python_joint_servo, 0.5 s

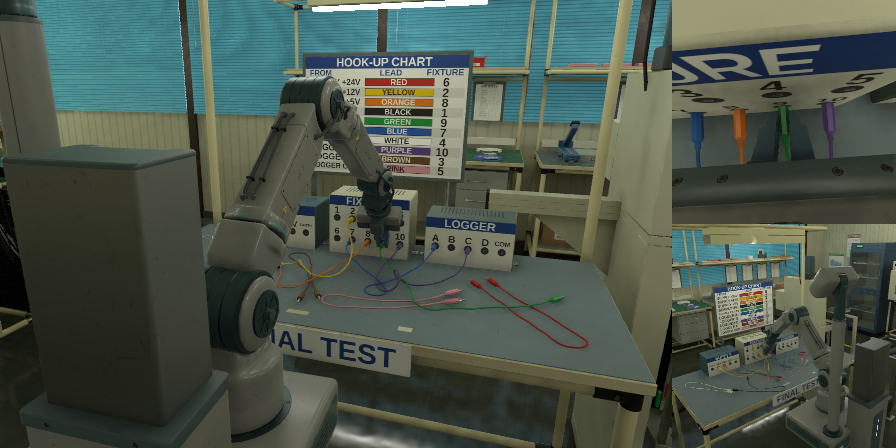R joints 7 41 -4 87 15 23 -19, 742 -96 52, 51 -2 -86, -4 -100 0, 10. Torso joints 414. Base. Camera -499 -311 466, 93 26 -28, 27 -96 0
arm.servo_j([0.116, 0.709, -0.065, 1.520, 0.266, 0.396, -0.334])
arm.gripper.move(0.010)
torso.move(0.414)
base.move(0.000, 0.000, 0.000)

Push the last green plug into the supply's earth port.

arm.servo_j([0.117, 0.701, -0.064, 1.529, 0.266, 0.396, -0.335])
arm.gripper.move(0.028)
